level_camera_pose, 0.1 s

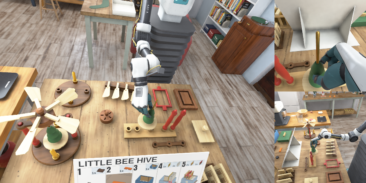R 156 566 384, 53 83 -17, -33 2 -94, 10, tips 15 29 124, 15 64 125, 6 45 63, -10 42 56, -22 42 51. Base. Camera 714, 12 74 66, 99 -17 0
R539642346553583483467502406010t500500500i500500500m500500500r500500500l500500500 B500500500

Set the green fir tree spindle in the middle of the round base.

R529640353549582472446504416000t501513497i502487496m500499501r500501500l501499501
